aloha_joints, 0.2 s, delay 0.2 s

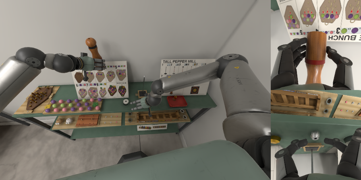R joints 92 40 -118 124 -57 -39 73, 493 -154 24, 45 6 -89, -6 100 4, 42, tips 0 -31 129, 23 103 129, 0 29 131, -23 101 131. L joints 69 48 -53 111 -58 -30 13, 684 123 302, 75 -40 -53, 47 88 0, 52, tips 0 36 145, 23 -32 146, 0 -34 146, -23 -30 147. Torso joints 761. Base. Camera 132 -15 635, 64 -13 -76, -19 -98 0
[1.212, 0.832, -0.925, 1.944, -1.019, -0.523, 0.231, 0.41, 0.000, 0.036, 0.145, 0.023, -0.032, 0.146, 0.000, -0.034, 0.146, -0.023, -0.030, 0.147, 1.607, 0.704, -2.054, 2.169, -0.995, -0.676, 1.278, 0.33, 0.000, -0.031, 0.129, 0.023, 0.103, 0.129, 0.000, 0.029, 0.131, -0.023, 0.101, 0.131, 0.761, 0.000, 0.000, 0.000]

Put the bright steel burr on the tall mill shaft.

[1.212, 0.833, -0.925, 1.945, -1.020, -0.523, 0.232, 0.29, 0.000, 0.008, 0.137, 0.023, -0.017, 0.143, 0.000, -0.017, 0.142, -0.023, -0.018, 0.144, 1.554, 0.700, -2.065, 2.113, -0.923, -0.702, 1.200, 0.24, 0.000, -0.025, 0.129, 0.023, 0.103, 0.129, 0.000, 0.024, 0.131, -0.023, 0.103, 0.129, 0.762, 0.000, 0.000, 0.000]
